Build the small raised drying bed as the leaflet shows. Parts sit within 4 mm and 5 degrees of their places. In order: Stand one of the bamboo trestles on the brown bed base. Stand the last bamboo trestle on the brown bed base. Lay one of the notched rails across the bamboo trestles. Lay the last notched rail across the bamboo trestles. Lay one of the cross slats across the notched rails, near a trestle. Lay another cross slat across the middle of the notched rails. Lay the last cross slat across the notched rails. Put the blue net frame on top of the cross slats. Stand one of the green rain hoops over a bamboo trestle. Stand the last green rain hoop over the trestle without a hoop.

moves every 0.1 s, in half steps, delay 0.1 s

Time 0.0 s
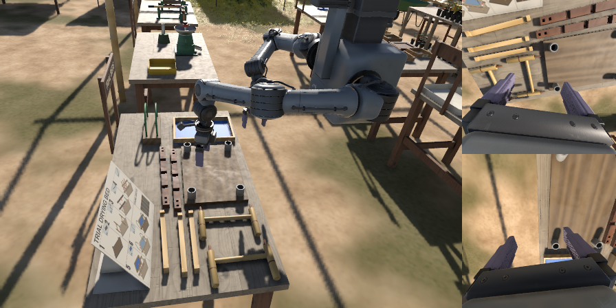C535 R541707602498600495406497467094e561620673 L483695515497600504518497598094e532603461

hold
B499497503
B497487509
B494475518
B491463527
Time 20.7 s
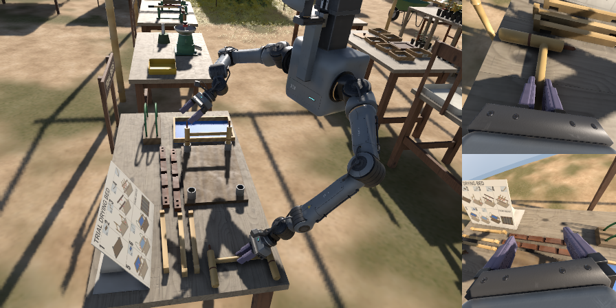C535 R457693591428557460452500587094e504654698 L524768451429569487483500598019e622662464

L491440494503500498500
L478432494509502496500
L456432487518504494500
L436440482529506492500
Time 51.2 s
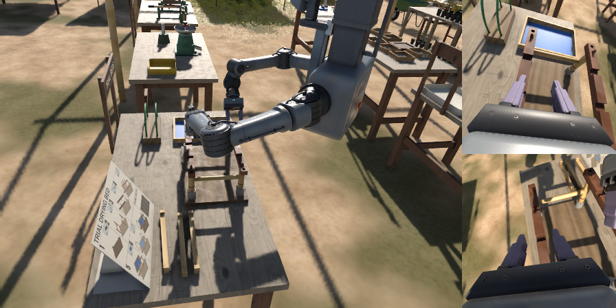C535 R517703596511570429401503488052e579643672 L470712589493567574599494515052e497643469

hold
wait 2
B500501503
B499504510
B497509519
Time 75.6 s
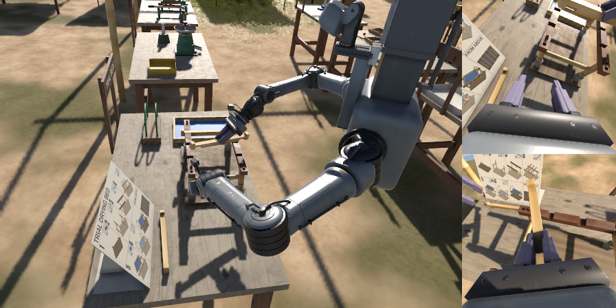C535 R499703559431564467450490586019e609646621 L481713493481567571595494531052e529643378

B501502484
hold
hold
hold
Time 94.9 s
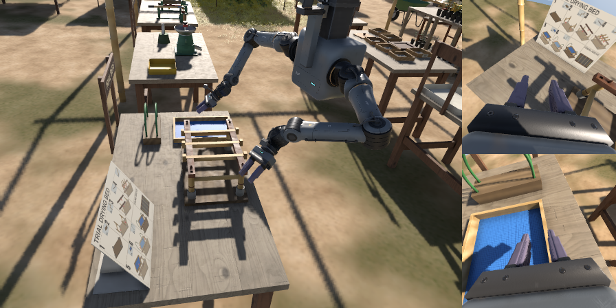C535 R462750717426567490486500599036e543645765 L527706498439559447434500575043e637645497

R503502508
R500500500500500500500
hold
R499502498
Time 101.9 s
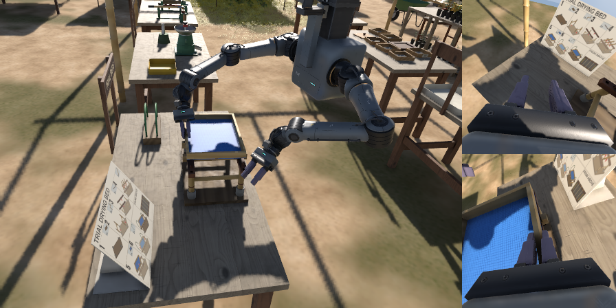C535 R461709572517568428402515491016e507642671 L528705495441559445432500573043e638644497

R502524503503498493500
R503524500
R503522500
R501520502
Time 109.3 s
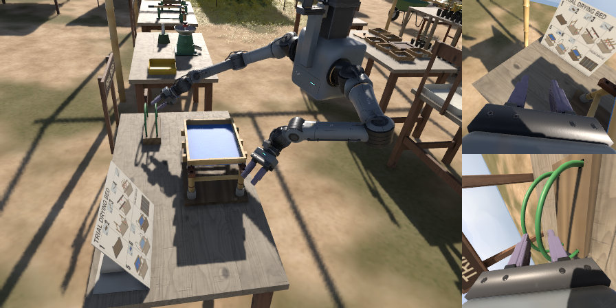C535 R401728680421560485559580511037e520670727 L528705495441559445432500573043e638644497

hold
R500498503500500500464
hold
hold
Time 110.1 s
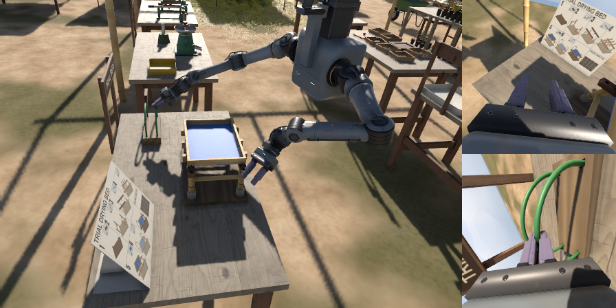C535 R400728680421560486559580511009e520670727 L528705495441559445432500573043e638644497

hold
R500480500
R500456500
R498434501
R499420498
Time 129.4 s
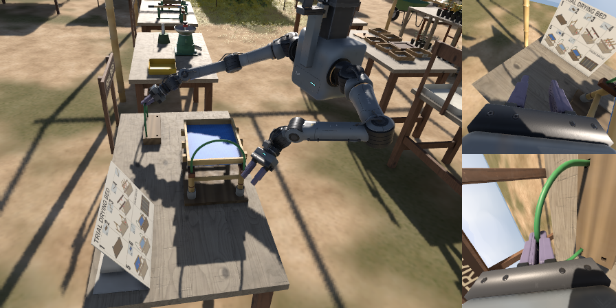C535 R385722677421559486558581511009e512666708 L528705495441559445432500573043e638644497

R514412485497490500500
R529410475497480500500
R539414465497472500500
R546424457497466500500
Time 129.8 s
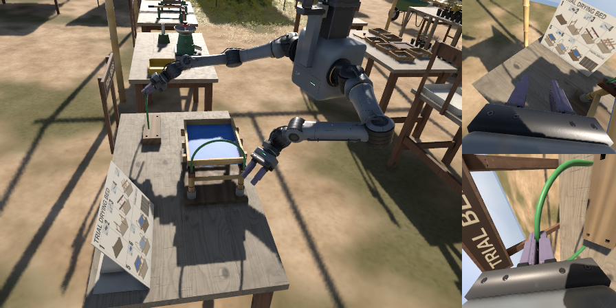C535 R390703673422558477556581516009e513662718 L528705495441559445432500573043e638644497

R549430452496462501500
R551432451496462501500
R552434453497462500500
R555434453497462500500
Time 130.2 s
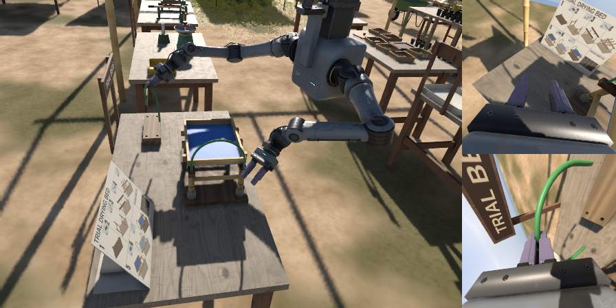C535 R401687663431557455550582528009e515658727 L528705495441559445432500573043e638644497

R559438455497462500500
R565448456497462500500
R571458462497462500500
R578464464497462500500
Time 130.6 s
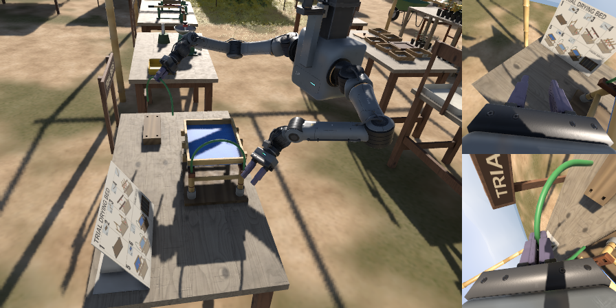C535 R414675654446557437540582540009e515654730 L528705495441559445432500573043e638644497

R584474467500462500500
R590484468500462500500
R595494471500462500500
R600500475501462502500
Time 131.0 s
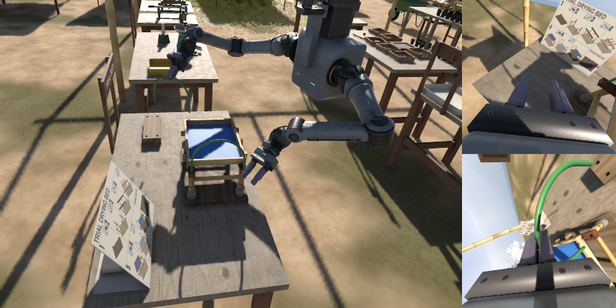C535 R436670646468557424525582551009e518652736 L528705495441559445432500573043e638644497

R601506477501462502500e517500527
R603506478500462500500e516496526
R605508479502462499500
R603506478503464500500
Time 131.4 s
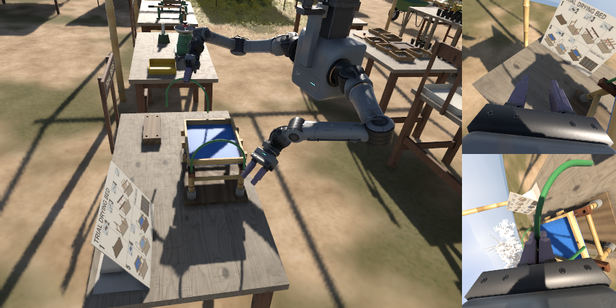C535 R455671642486557419511582556009e521652741 L528705495441559445432500573043e638644497

R601506479501464502500
R596508480501466502500
R577514484501472502500
R556522489500478500500
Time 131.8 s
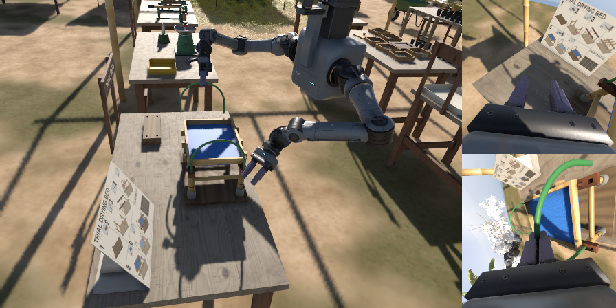C535 R477672638506559419495581559009e523653744 L528705495441559445432500573043e638643497

R531530495
R512536499500496500500
R503524500
hold
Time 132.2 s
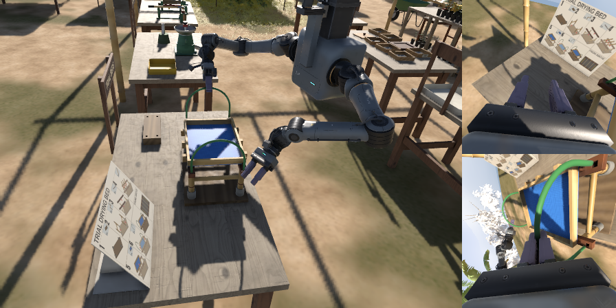C535 R483679637512559420491581558009e524655745 L528705495441559445432500573043e638643497

hold
R500500500
R500502500
R500510500
R502518499502498499500
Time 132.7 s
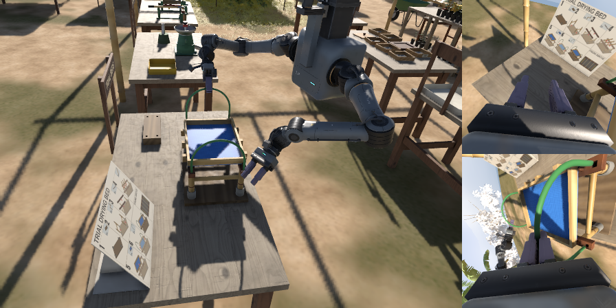C535 R483680637512559420491581558009e525655745 L528705495441559445432500573043e638643497

R502520499
R499518498
R500518500
R500516500
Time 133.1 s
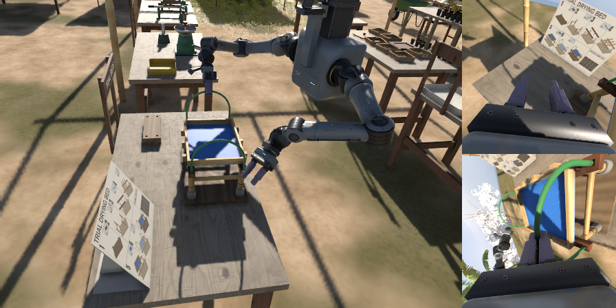C535 R483683637513559421491581559009e525656744 L528705495441559445432500573043e638643497

hold
R500502500
hold
hold
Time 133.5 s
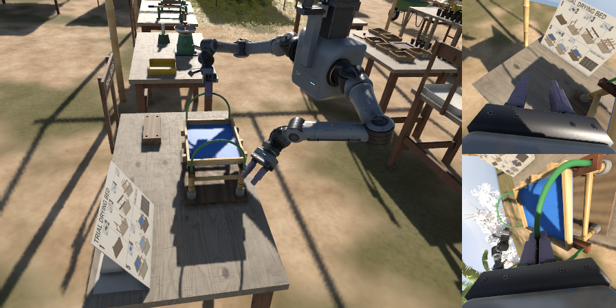C535 R483686637513559421491580559009e525657744 L528705495441559445432500573043e638643497

R500502503
R499506506
R498510504
R500510503500500500527
hold
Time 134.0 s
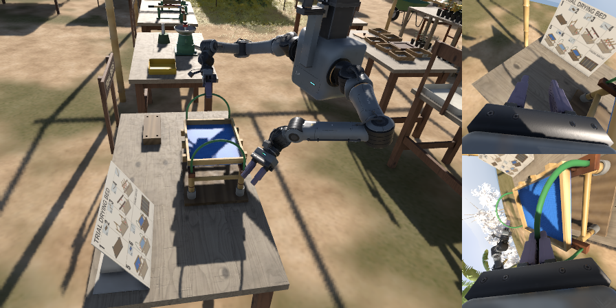C535 R483687637513559420491581558009e525657745 L528705495441559445432500573043e638643497

hold
hold
hold
hold
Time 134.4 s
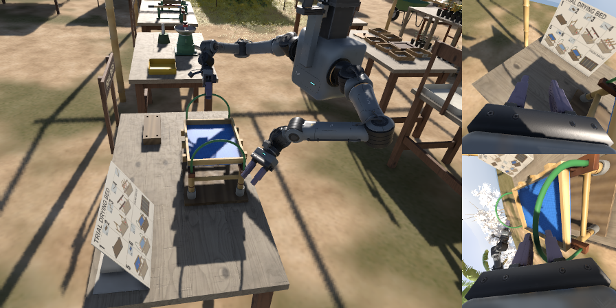C535 R483688638513559420491581558036e526657745 L528705495441559445432500573043e638644497

R500498503
R497488517
R494476533
R494464546
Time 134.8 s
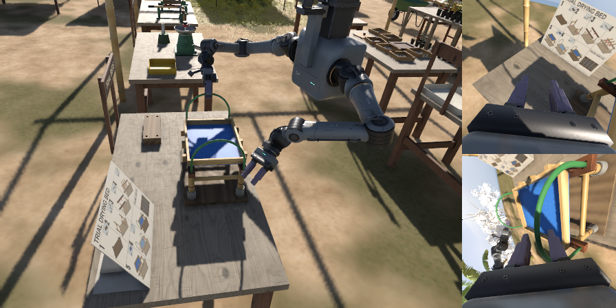C535 R482686640513559420491581558036e526656746 L528705495441559445432500573043e638643497

R493458552500500500540
R497454554500500500540
R501452553500500500540
R506456543500498500540
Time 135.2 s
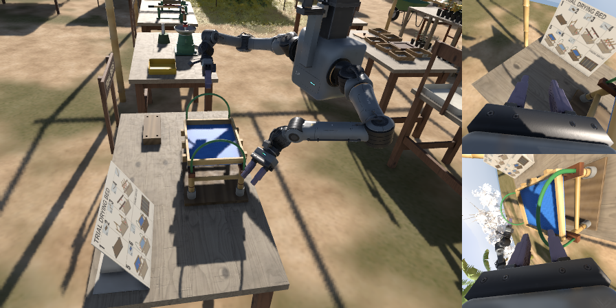C535 R481676652513559420491581558036e529650752 L528705495441559445432500573043e638643497

R508466529500498500540
R505482514500500500540
R502494506502500499530
hold
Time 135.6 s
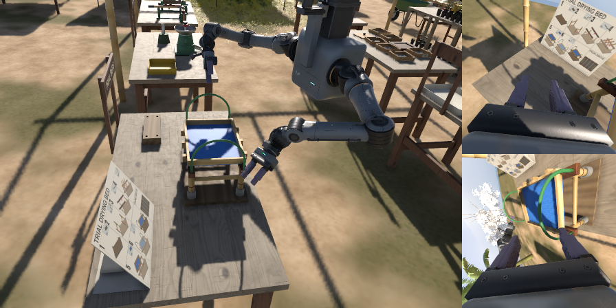C535 R482670657513559421491580559086e532646756 L528705495441559445432500573043e638643497

hold
hold
hold
hold
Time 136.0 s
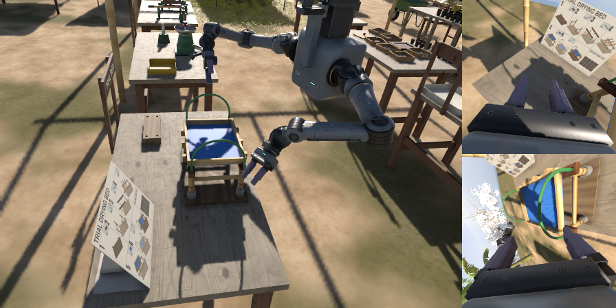C535 R483670657513560421491580559094e532646756 L528705495441559445432500573043e638643497

hold
hold
hold
hold
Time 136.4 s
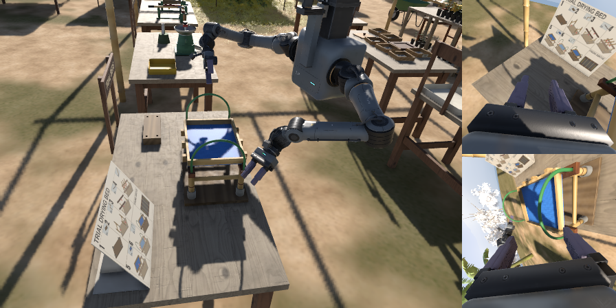C535 R483670657513560421491580559094e532646756 L528705495441559445432500573043e638643497

hold
hold
hold
hold
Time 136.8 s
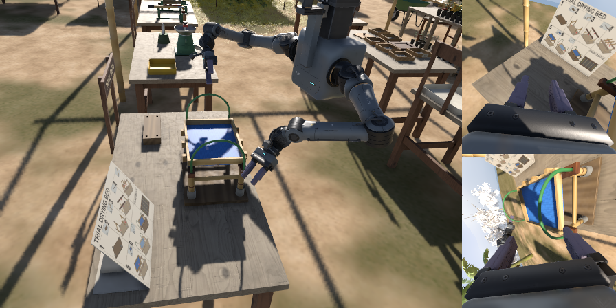C535 R483670657513560421491580559094e532646756 L528705495441559445432500573043e638643497

hold
hold
hold
hold
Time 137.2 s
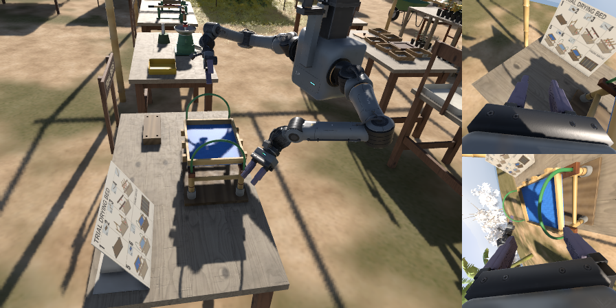C535 R483670657513560421491580559094e532646756 L528705495441559445432500573043e638643497

done
